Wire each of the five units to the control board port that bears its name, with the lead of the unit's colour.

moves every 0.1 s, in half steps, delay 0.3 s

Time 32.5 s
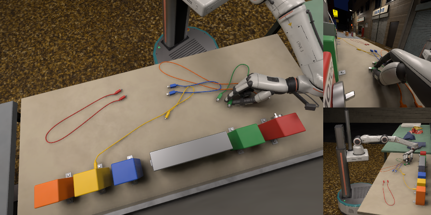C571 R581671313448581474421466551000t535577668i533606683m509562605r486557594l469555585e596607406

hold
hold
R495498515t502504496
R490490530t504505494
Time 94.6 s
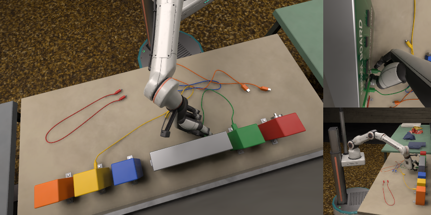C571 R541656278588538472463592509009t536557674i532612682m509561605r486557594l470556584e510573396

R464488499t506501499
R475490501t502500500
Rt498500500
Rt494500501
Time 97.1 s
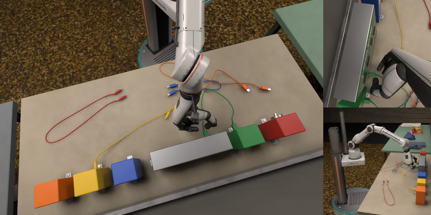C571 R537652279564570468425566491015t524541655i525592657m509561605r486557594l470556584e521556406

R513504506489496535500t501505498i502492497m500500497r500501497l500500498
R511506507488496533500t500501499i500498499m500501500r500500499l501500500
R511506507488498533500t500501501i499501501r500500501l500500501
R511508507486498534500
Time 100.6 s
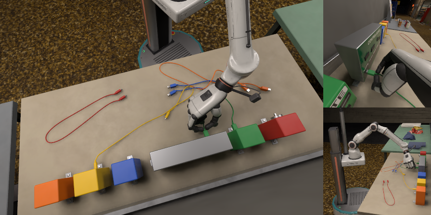C571 R540665280513587452403500474000t524552655i526578658m509562605r486557594l469555585e539556408

Rt504528484i506474482r500500496
Rm500500495r500500496l501501496
R501498494500504500500t504528484m500500496r500500496l501501496
R506498487500508500500i505477485m500500496r500500496
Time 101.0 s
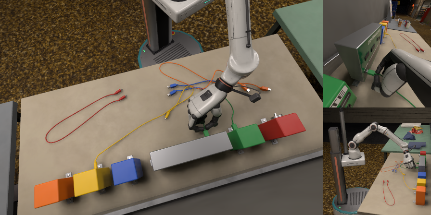C571 R541665280513587452403500474000t525551655i527575656m509562601r486557591l470556582e539556408

R511494479498508501500m500500496r500501496l500501497
R511492477498510501500m500500496r500501496l500501497
R513492475500510500500m500500496r499501496l500501497
R516492473500506500500m500500496r499501496l500501497
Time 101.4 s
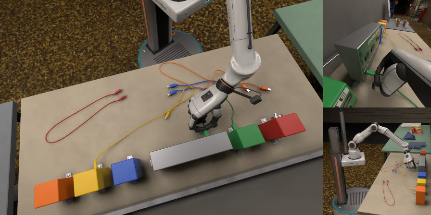C571 R541665279511587451402500479000t524554654i527573655m509562596r486557586l470557577e540559407

R517490471498502501500
Ri505477486m500501497r500502498l500501498
hold
hold
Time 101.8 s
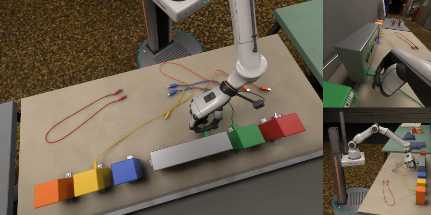C571 R541665279507587451401500486000t524555653i527574655m509562591r486558581l469559574e542562405

R508492483500494500500m500501500r499502499
R504494495500488500500
R502496503500488500500
R501496509500492500500
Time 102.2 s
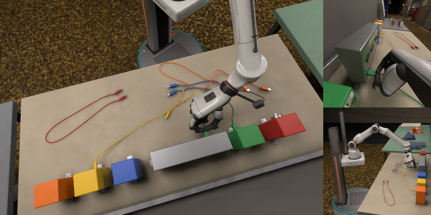C571 R541665279508587451401500484000t524555654i527574655m509563589r486560580l469560573e541561405

R501498509
R500498507501498502500
hold
R501498506
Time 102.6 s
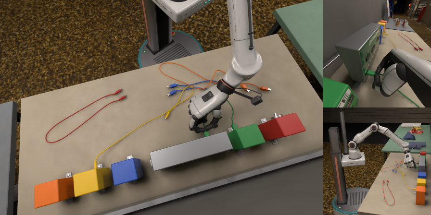C571 R541665279511586451402501478000t524555654i527574655m509564589r485561580l469560572e540558407

Rt504526485
Rt503517490i503486490m500500503r500499502l501499502
Rt502500499i500504498m500500506r501495505l501498504
Rt501488500i498517501m500496511r500497512l501497510
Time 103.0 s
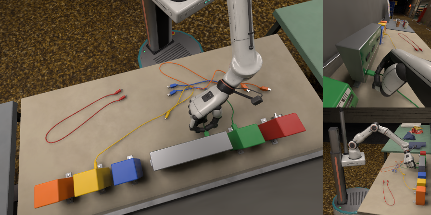C571 R541665279511587451403500478000t524555654i527573656m509564589r485561580l469560572e540558407

Rt500486501i497518501m499499512r500498510l501497509
Rt499487501i497515502r500500507
Rt499495500i499505500m500500503r500500503l500500503
Rm500500503r500500502l500500502
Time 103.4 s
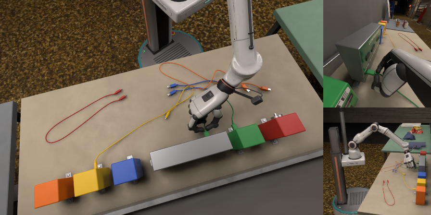C571 R541665280511587452403500478002t525549654i526584655m509561598r486557588l470557580e540558407

Rt500501500i500499500m500500502
Ri500499500
R499494503
R499480506
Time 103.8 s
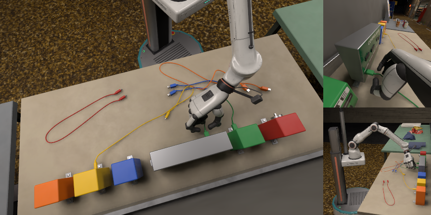C571 R541665280511587451403500478016t524541654i524593656m509561605r486557594l469556585e540557407

R497462511
R493444523
R492438536
R488452545
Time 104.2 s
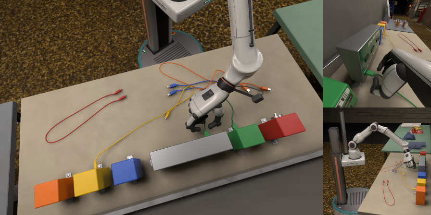C571 R541662280511587451403500478015t524541655i524593656m509562605r486557594l469556585e540556408

R487470548
R489486540
R493494530
R496498517
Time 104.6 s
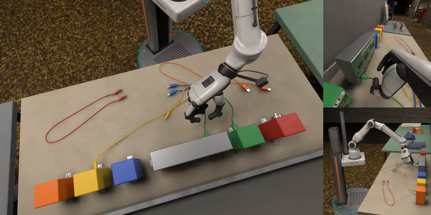C571 R538651290511586451403500477015t524541655i524593656m509562605r486557594l469556585e537545418

hold
hold
hold
B498494500
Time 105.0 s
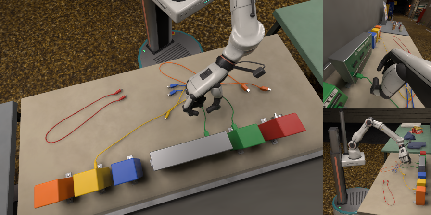C571 R537650293511587451403500478015t524541655i524593656m509562605r486557594l469556585e536543421

B494482500
B490468500
B486458500
B483450500
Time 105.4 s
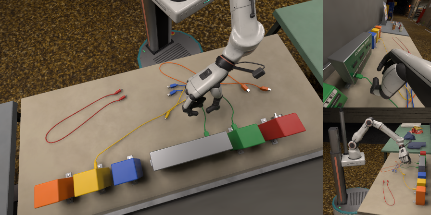C571 R536650293511587451403500478015t524541655i524593656m509562605r486557594l469556585e535543421

B482445499
B481442499
B482445500
B483448500
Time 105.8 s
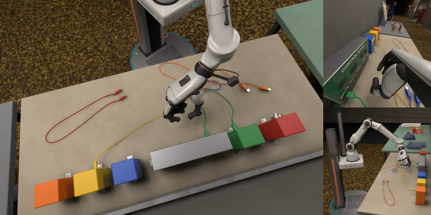C571 R513650285511587451402500478015t524541655i524593656m509562605r486557594l469556585e511543413

B485455500
B488465500
B492476500
B496488500
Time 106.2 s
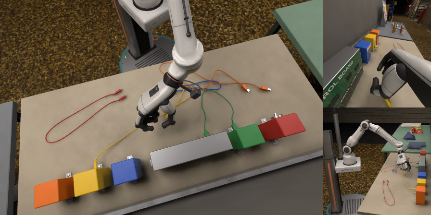C571 R491650278511587451403500478015t524541655i524593656m509562605r486557594l469556585e493543407

R502498503
hold
hold
hold
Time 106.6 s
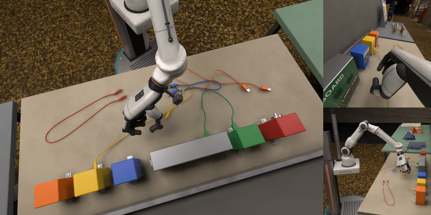C571 R483650275511587451403500478015t524541655i524593656m509562605r486557594l469556585e482543403

hold
hold
hold
R491494508501492502500
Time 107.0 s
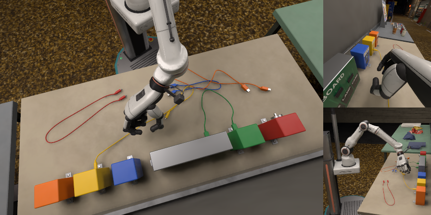C571 R483650276511587451403500478015t524541655i524593656m509562605r486557594l469556585e482543403

R482490513504482502500
R472484520507474503500
R467482523510470505500
R465482524513468506500
R467484523516468507500
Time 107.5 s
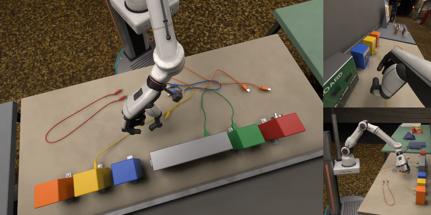C571 R480649277514588454405499469015t524541655i524593656m509562605r486557594l469556585e478539407

R467484523518468506500
R469484522519470505500
R469484522519470505500
R470484523519470505500
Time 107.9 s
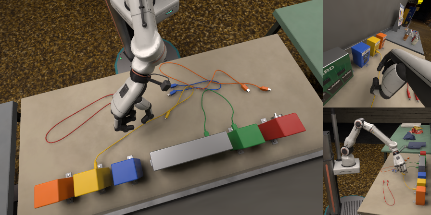C571 R473646283519593468415499447015t524541655i524593656m509562605r486557594l469556585e472535413

R468486524518468503500
R467488523519468500500
R465490524518468498500
R468492524517468497500
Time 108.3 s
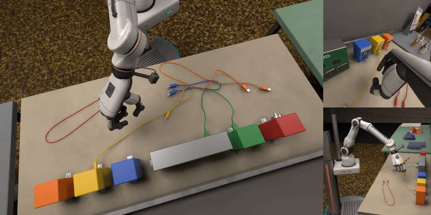C571 R467644288521597486430505429015t524541655i524593656m509562605r486557594l469556585e467533416

R466494525513468494500
R465498527512468493500
R463504528510466489500
R464506525509466488500
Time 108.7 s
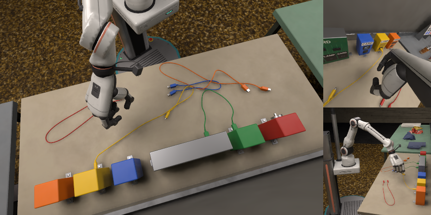C571 R460642293523597502446514417015t524541655i524593656m509562605r486557594l469556585e464532416

R464510525505468485500
R466514525501466483500
R466516525498468482500
R468516524497468483500
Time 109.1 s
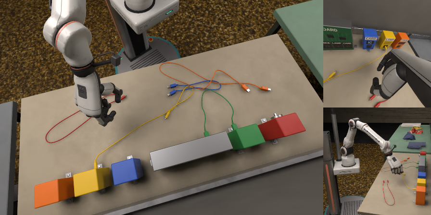C571 R451643300527595517473525407015t524541655i524593656m509562605r486557594l469556585e456534414

R470518523494468483500
R471518522493470481500
R470520523491470482500
R472518520489470483500
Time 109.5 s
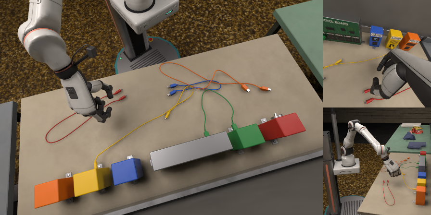C571 R444646305533591523500525403015t524541655i524593656m509562605r486557594l469556585e448538411

R473520521488470484500
R473520521488470484500
R471520522489468486500
R473520521490468487500
